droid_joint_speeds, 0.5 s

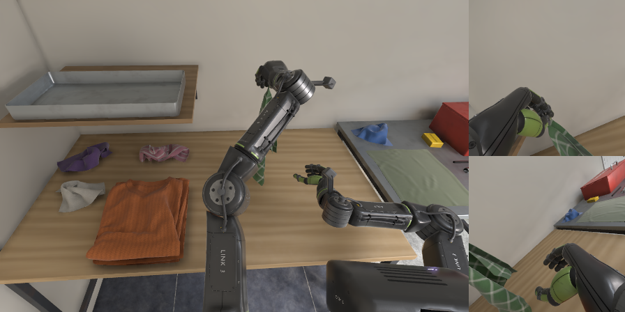R joints 89 31 -79 121 21 -97 159, 556 -58 183, 76 53 -38, 57 -82 0, 45, tips 15 17 125, 21 77 126, 4 77 126, -13 78 122, -28 80 109. L joints 122 2 -76 43 45 -72 48, 690 57 437, 61 9 -79, -78 -11 -62, 0, tips 16 -51 119, 23 -55 125, 4 -57 126, -13 -51 122, -28 -53 109. Torso joints 237. Base. Camera -47 225 777, 76 -6 -65, -6 -100 1

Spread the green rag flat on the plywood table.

[0.00, 0.00, 0.00, 0.00, 0.00, 0.00, 0.00, 0.53, 0.000, 0.000, 0.000, 0.000, 0.000, 0.000, 0.000, 0.000, 0.000, 0.000, 0.000, 0.000, 0.000, 0.000, 0.000, 0.00, 0.00, 0.00, 0.00, 0.00, 0.00, 0.00, 1.00, 0.000, 0.000, 0.000, 0.000, 0.000, 0.000, 0.000, 0.000, 0.000, 0.000, 0.000, 0.000, 0.000, 0.000, 0.000, 0.000, 0.000, 0.000, 0.000]
